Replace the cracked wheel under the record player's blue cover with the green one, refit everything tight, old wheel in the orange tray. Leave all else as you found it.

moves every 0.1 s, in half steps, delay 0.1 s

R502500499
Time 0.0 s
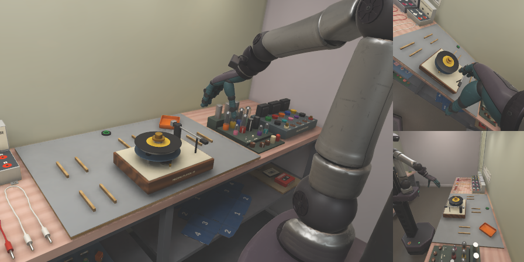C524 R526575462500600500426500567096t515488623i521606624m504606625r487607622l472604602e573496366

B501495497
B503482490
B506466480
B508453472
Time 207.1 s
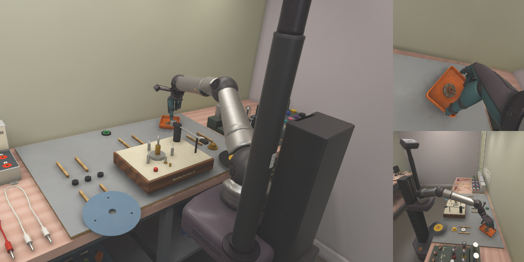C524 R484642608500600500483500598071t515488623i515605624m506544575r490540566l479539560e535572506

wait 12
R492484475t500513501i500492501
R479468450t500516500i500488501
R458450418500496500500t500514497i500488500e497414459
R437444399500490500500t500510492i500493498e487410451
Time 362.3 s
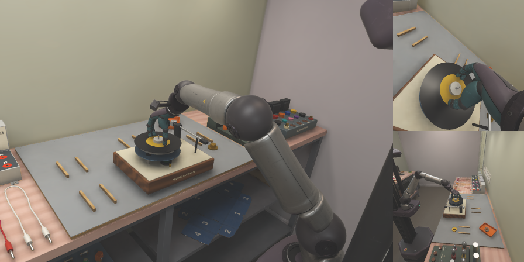C524 R479620495499600500434500575065t515506625i524586626m506586625r490540566l479539560e536555397

Rr500500497l501500497
Rt500506500i500498500m500499500r500500497
Rt500499500i500501500m500503500r500500497l500500498
R503502500t500496501i500503501m500504501r500500497l500500498
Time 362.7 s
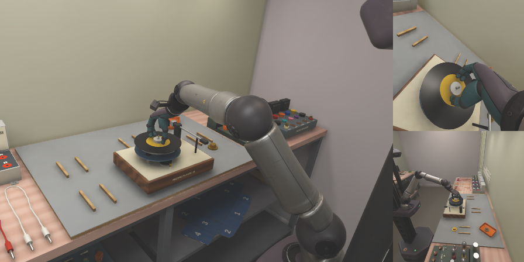C524 R479620495500600500434500575049t515516624i524581625m506580624r490540563l479539556e535555397

R503492500t500495500i500503500r500501498l500501498
R504478499t500494500i500503500l500501500
R504450499m500501500r500501501
R508424504t500505500i500494500m500494500r500500506l500499505
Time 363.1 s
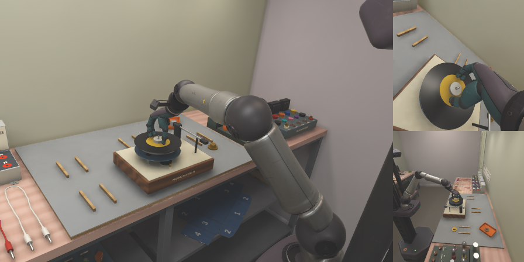C524 R479620495500600500434500575057t515512624i524584625m506584625r490541560l479540554e536555397

R524418519t500506500i500489500m500490500l500499505
R546426542i500495500m500495500
R573452569t500504500i500495500m500495500
R593476589t500499500i500499500m500499500e525492565
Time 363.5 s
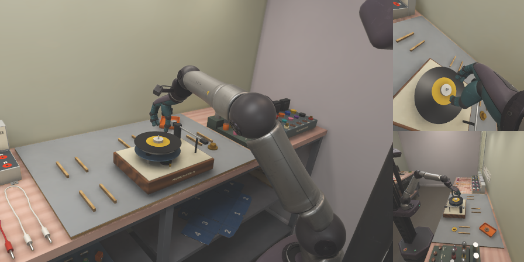C524 R482607498500600500434500575045t515516624i524576625m506577625r490540566l479539559e538554398

R606492599t500504500i500497500m500497500r500500499l500500499
R609498602t500502500i500499500m500499500r499500500l501500500
R610500604t500506499i500497499m500497499
R607502603t500501500i500499500m501500500r500500501l500500501
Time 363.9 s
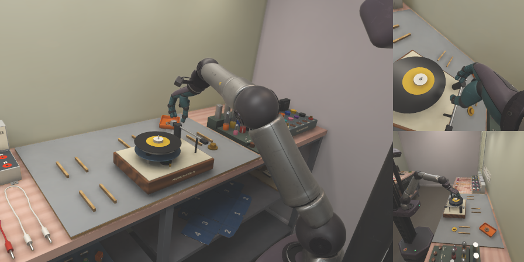C524 R498604514500600500434500575040t515519624i524574625m506574625r490541565l479539559e542553410

R607510603i500501500m500501500
R605524600
R595546592t500499500i500501500
R585568580
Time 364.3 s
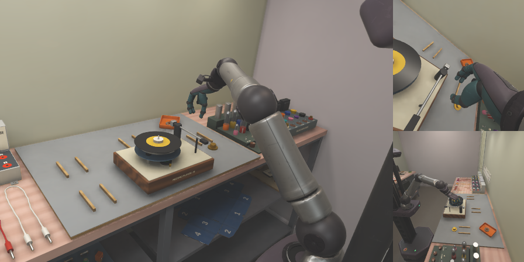C524 R515606532500600500434500575039t515520624i524574625m506574625r490540566l478539560e546557426

R569586567e522536567
R562598558
R555606553
R552606550
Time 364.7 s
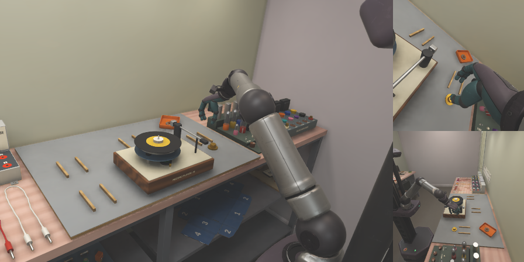C524 R528619545500600499433500575040t515519624i524574625m506575625r490541566l478539560e550563439

R546596545
R538578536
R525548521
R512522508
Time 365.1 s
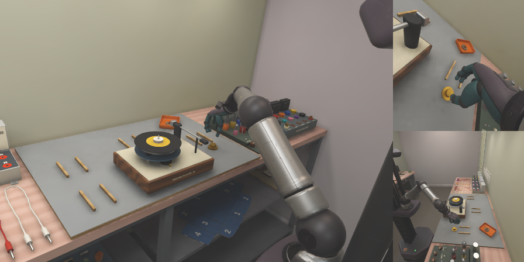C524 R536636553500600499434500575040t515519624i524574625m506575625r490541566l478539560e552571448

hold
R502500499
hold
hold
hold
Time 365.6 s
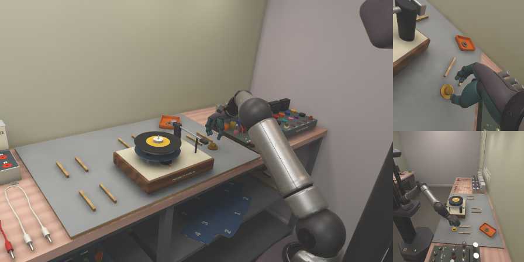C524 R538639555499600500434500575040t515519624i524574625m506575625r490541566l478539560e552572450

hold
hold
R500498497
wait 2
R500516497
R502534496
R502546496500502500500
R503542497
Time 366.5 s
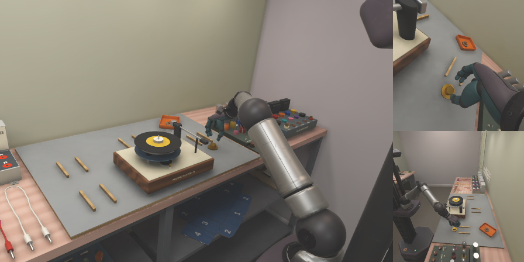C524 R537642554499600500434500575040t515519624i524574625m506575625r490541566l478539560e552573450

R500536497
R500532497502504499500t500506500i500495500m500495500
R500522497500502500500t500512500i500489500m500488500
R502512499500498500500t500511500i500489500m500488500
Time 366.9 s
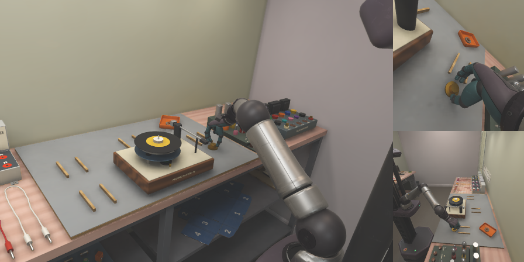C524 R538649554500600500435500576038t515521624i524573625m506573625r490541566l478539560e551574450

R502502499t500502500i500497500m500498500
Rt500502499i500502500m500502499r500500499l500500499
Rt501508497i499500499m500499498r500500497l501500497
Rt501511497i499497499m500496498
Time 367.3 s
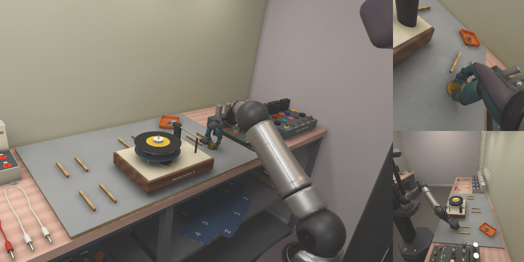C524 R538650554500600500434500575024t515527624i524566625m506567625r490541566l478539560e551575451

Rr500500497l501501497
Rt500511497i499493498m500493498r500500497l501500497
Rr500500497l500500498
R502494499r500500497l500500498
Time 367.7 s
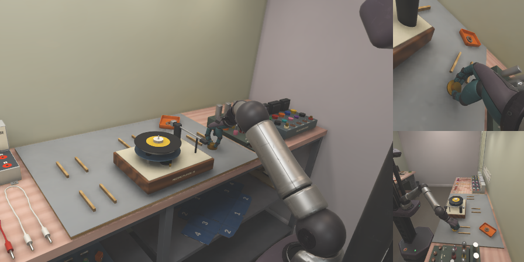C524 R538650554500600500434500575021t515530623i523566625m506566624r490540562l479540556e551575451

R502478499r500500497l500500498
R500456497l500501498
R494436492t501509498i500496499m500495499r500501498l500501498
R485422482t500507499m500496499
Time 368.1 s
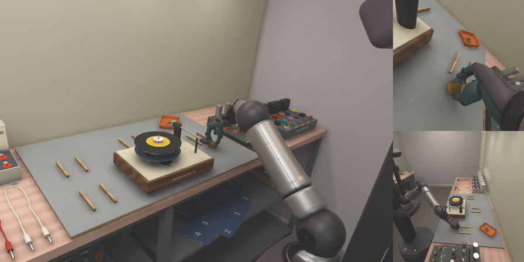C524 R538648554500600500434500575021t515529624i523565625m506566625r491540559l479540553e551574450

R472404469t500508498m500495498r499501498l500501499e495458460
R460386455t501510497m500494498l500501499
R451370447t501512497i499495499r499501499
R444366440r500502499
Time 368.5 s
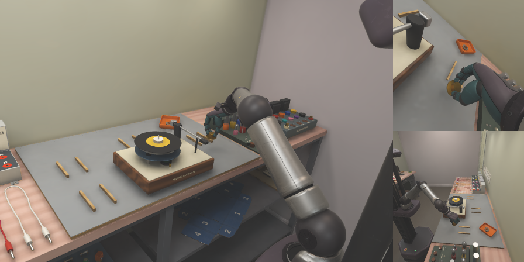C524 R534633550500600500434500575021t515529624i524565625m506566625r490541557l478541552e550568444

R436368433500494500500t501512497i499494499m500493498
R429380424500486500500
R416408411500472500500
R404436400500458500500
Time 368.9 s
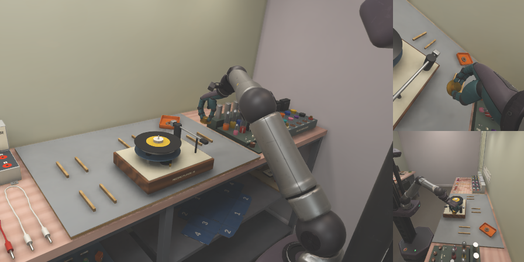C524 R523611539500600500432500573021t515529624i524565625m506566625r490543556l478542551e548559433

R395466390500444500500
R392484387500438500500e501478460
R390496386500434500500e500484469
R390498386500434500500
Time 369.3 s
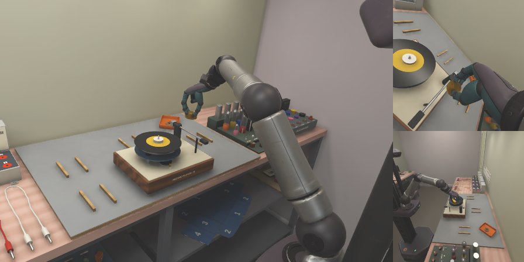C524 R505603521500600501414500551021t515529624i524565625m506566625r490543556l478542551e548554423

R392498389500434500500
R400498396498440501500
R422508416498452501500
R444520440498464501500
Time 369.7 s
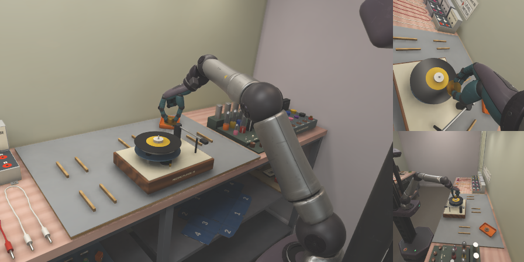C524 R487603502500600501401500514021t515529624i524565625m506566625r490543556l478542551e546553419

R471534465
R486540483500490500500
R498530494
R502516499
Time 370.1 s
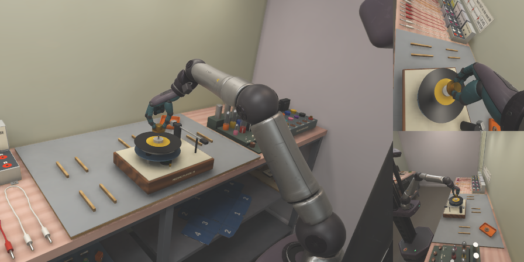C524 R479608494500600500400500498021t515529624i524565625m506566625r490543556l478542551e544554418

hold
hold
hold
hold
Rm499492497
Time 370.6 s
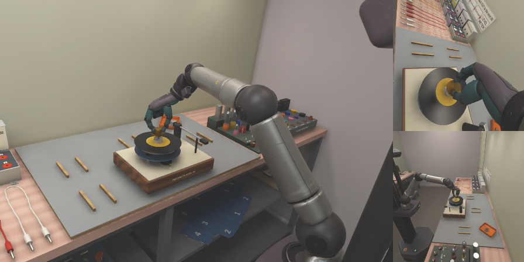C524 R479610494500600501400500498021t515529624i524565625m506566625r490543556l478542551e544554418

hold
R506496501
hold
hold
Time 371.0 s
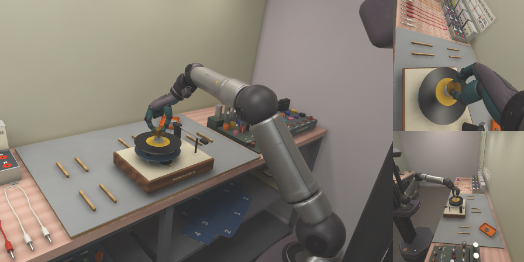C524 R479610494500600501400500498021t515529624i524565625m506565625r490543556l478542551e544554418

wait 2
R504502499
R504506499
R504510499
R504508499
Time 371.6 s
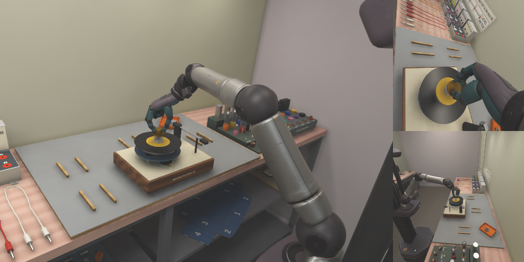C524 R479611494500600501400500498021t515529624i524565625m506565625r490543556l478542551e544554418

R504510499
R504510499
R503514500
R502516499
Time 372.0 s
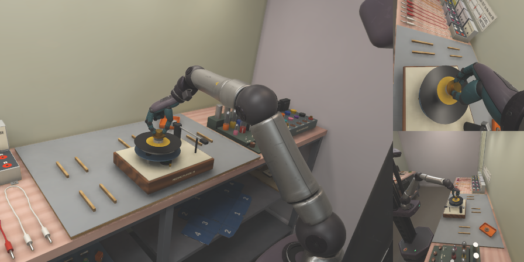C524 R480613494500600501400500498021t515529624i524565625m506565625r490543556l478542551e544554418

hold
hold
R503502500
hold
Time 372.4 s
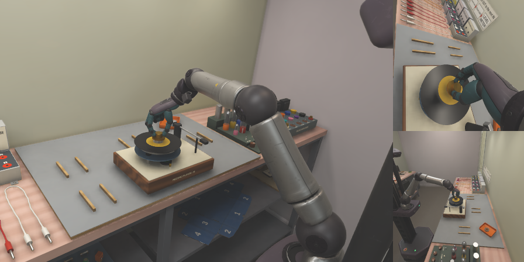C524 R480615494500600501400500498020t515529624i524564625m506565625r490543556l478542551e543555418

hold
R501502502498510501500t500506499i499497500m500497499
R498502501498518501500t499500500i500499500m500499500
Rt500498500i500502500m500502500
R500500497500510500500t500497500i500504500m500504500
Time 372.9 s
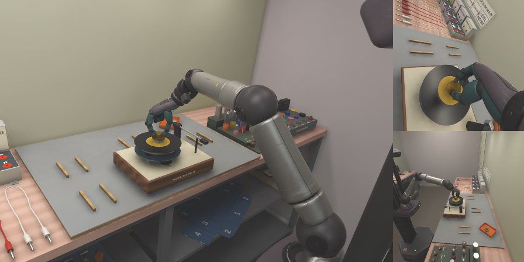C524 R479615494499600500400499504023t515527624i524564626m506565625r490543556l478542551e543554418

R502500477
R504498458i500502500m500502500
R520498465
R537498495i500501500r500499502l500499504
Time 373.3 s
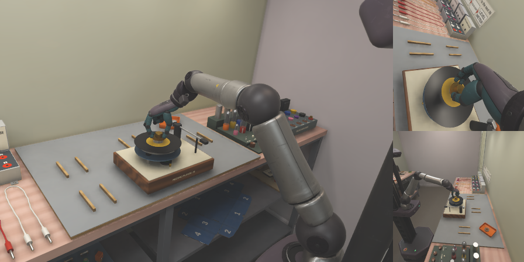C524 R479615490500600500400500507028t515525624i524568625m506569625r490543556l478542551e544553414

R539498550r500498506l500499503
R525498589m500499500
R488500583m499493499r500499504l500500502
R458502546m500490498
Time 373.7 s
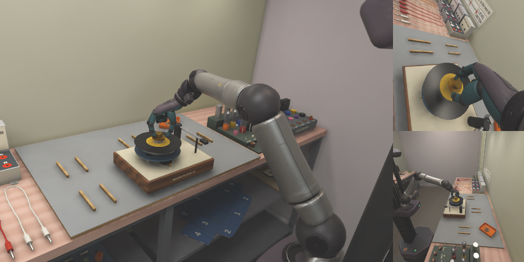C524 R482615497499600500400499506035t515525624i526577626m506573626r490541561l478541554e545553416

R449500488i498492499m500498500r500500502
R461498447i500498500r500500502l500500502
R484496422r500500502
R501498413i500501500m500501500e524458435
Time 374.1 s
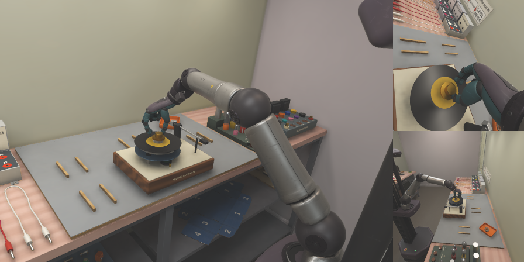C524 R476615497500600500400500507031t508522624i524568626m506568626r490541564l478541557e541557420

R529498442t510505500l501500501
R557498494t509510500l501499502
R564500564t502503500r500499501l501499501
R540500597t499500500
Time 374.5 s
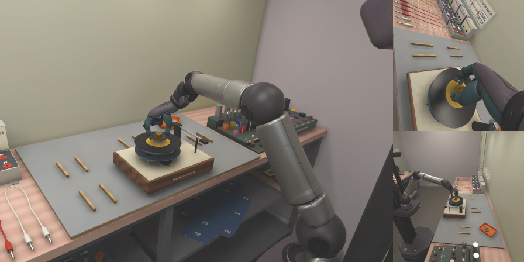C524 R481615489499600500400499506029t517525625i524569626m506570626r490541565l478540559e545551412

R491502583l500499501
R458500546m499491498
R449498488500500500500i499493499m500498499
R462496448i500498500
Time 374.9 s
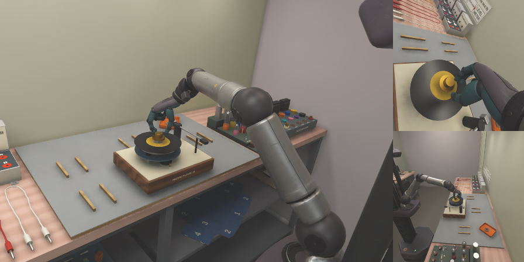C524 R479615501500600500400500506030t515525624i524570626m506569625r490540566l478539559e542557422

R484498422
R499498412i500501500
R528498440t510505500
R557498494t509509499
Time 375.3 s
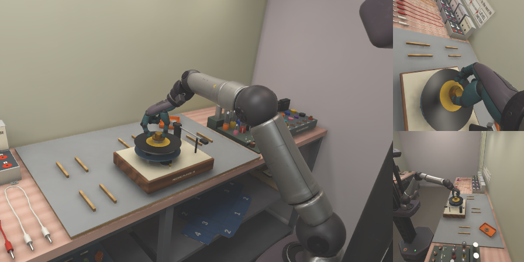C524 R476615489499600500400500506034t512520625i524569626m506569625r490540566l478539560e543554414

R565500565t502503500
R540500597t499500500
R491502583
R458502546i499495499m499491498
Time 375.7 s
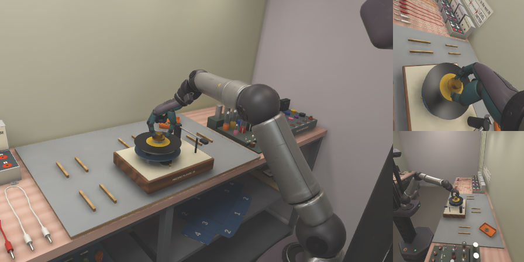C524 R482615497499600500400499505035t516525624i525577626m506573626r490540566l478539560e544553416

R449498488i499493499m500498500
R462496448i500498500
R484496422m500501500
R499498412i500501500m500501500e523456434
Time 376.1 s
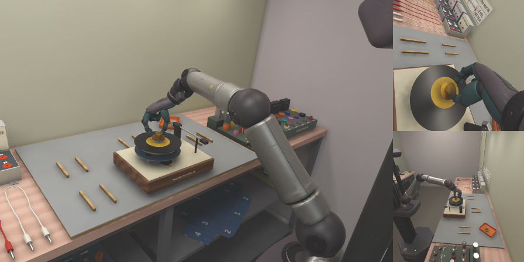C524 R476615497500600500400500507032t509522624i524569625m506569625r490540566l478539560e541558420

R528498440t510505500e532462455
R557500494t508509499
R564500564t502503500
R540500597t499500500
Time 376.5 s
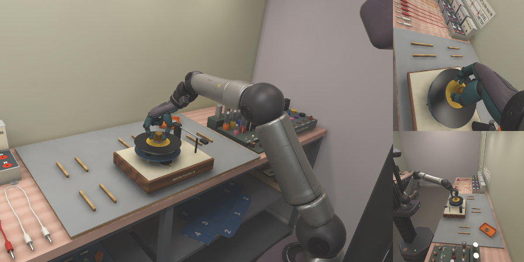C524 R481615489500600500400500506030t517525624i524570625m506570625r490540566l478539560e545551412

R491502583m499495499
R458502546i499495499m499491498
R447498487i498492499m500498500
R462496448i500498500
